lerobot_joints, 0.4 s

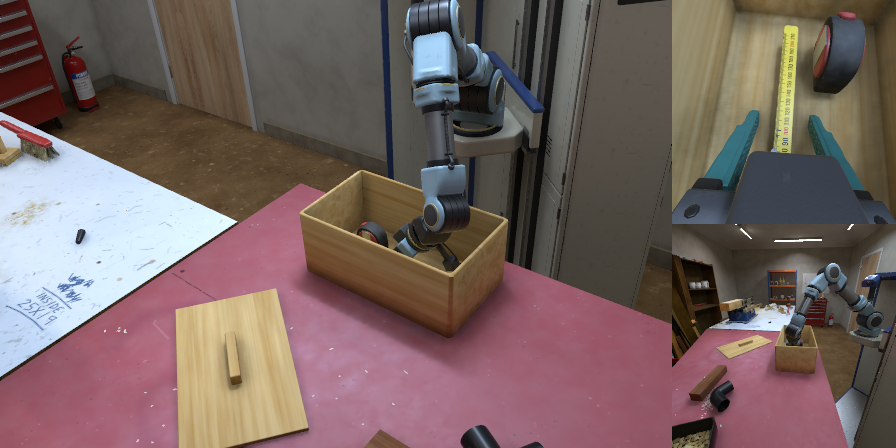R joints 33 46 17 104 128 -63 -27, 553 -423 26, -42 -42 -80, -71 71 0, 56. Torso joints 740. Camera 1618 -561 896, -82 3 -57, 9 99 -8
{"j1.pos": 33.5, "j2.pos": 45.8, "j3.pos": 16.7, "j4.pos": 104.0, "j5.pos": 128.3, "j6.pos": -63.1, "j7.pos": -27.3, "grip.pos": 70, "t1.pos": 740.4}

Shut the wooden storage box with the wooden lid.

{"j1.pos": 34.2, "j2.pos": 42.8, "j3.pos": 17.7, "j4.pos": 104.8, "j5.pos": 129.5, "j6.pos": -64.7, "j7.pos": -28.9, "grip.pos": 71, "t1.pos": 740.6}
